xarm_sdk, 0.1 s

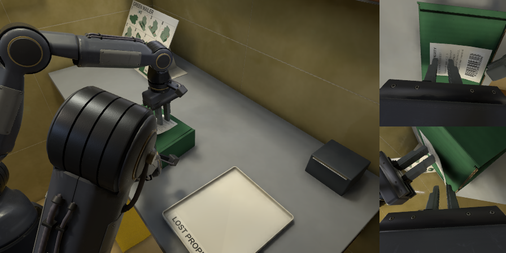R 471 115 110, 53 78 -33, -53 1 -85, 14. L 564 126 90, 0 0 -100, -100 1 0, 20. Base. Camera 155 -412 623, 54 54 -65, 70 -71 -1
right.set_servo_cartesian([470.5, 115.3, 110.3, -111.1, 25.0, -43.1])
right.set_gripper_position(110)
left.set_servo_cartesian([564.1, 125.9, 90.4, 179.8, 0.0, -90.4])
left.set_gripper_position(157)
base.move(0.0, 0.0, 0.0)

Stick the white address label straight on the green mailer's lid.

right.set_servo_cartesian([435.8, 86.6, 141.7, -111.1, 24.9, -43.1])
left.set_servo_cartesian([529.6, 125.7, 106.6, 179.9, 0.0, -90.5])
